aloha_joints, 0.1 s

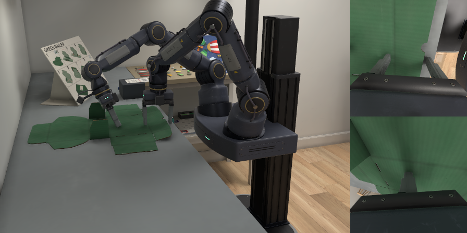R joints -20 60 -9 58 12 82 14, 530 9 17, -34 32 -88, -5 -95 -32, 0. L joints -17 32 19 112 -35 53 -36, 378 37 20, 4 0 -100, -100 7 -4, 88. Torso joints 385. Base. Camera 729 1421 530, -28 -90 -33, -95 30 -2
[-0.298, 0.552, 0.325, 1.951, -0.611, 0.932, -0.625, 0.80, -0.352, 1.040, -0.149, 1.018, 0.212, 1.432, 0.243, 0.00, 0.385, 0.000, 0.000, 0.000]

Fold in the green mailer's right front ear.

[-0.289, 0.565, 0.323, 1.916, -0.610, 0.946, -0.646, 0.80, -0.351, 1.058, -0.151, 1.035, 0.208, 1.418, 0.243, 0.01, 0.384, 0.000, 0.000, 0.000]
